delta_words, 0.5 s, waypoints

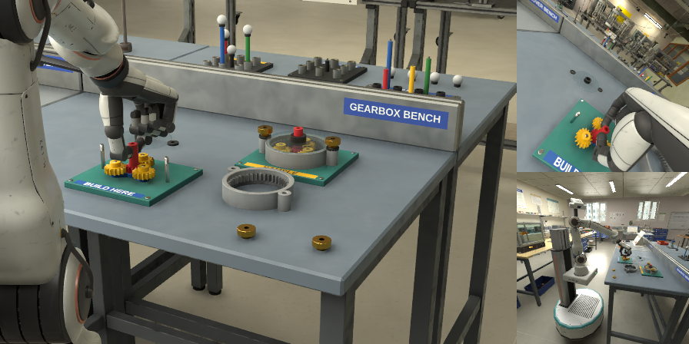R -218 488 1327, 2 100 5, 43 -6 90, 2, tips 25 49 154, 26 81 156, 9 64 89, -15 61 79, -31 59 72. Base. Camera 536, 0 36 93, 100 0 0

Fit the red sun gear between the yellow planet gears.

R up 20 tipaway 0 open 6t500495500i499506500m500500501r500500501l500499501 B500500500
